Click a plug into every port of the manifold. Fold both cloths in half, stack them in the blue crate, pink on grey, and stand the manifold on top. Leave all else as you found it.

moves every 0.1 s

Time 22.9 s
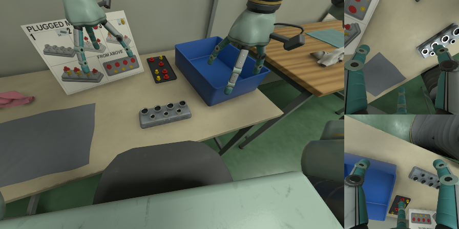C554 R543556329500600500401500486142t500418647i571541647m429541647e605525312 L442553348500600500599500514142t500582647i571459647m429459647e399509294 E492554

R500499499 L500499499
R500497499 L500497499
R499492499e499494501 L500492498e502494502
R499485498e499486501 L499485498e501487502
R499477498e499479501 L499477498e501480502
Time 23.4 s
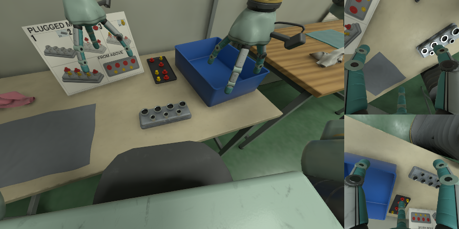C554 R543556329500600500401500486142t500418647i571541647m429541647e605524312 L442553348500600500599500514142t500582647i571459647m429459647e399508294 E492554

R500472498e498475501 L499472499e503476501
R500470499e498473500 L500470499e504474501
R499472499e498474501 L500473499e503475501
R499475499e499476501 L500475499e502477502
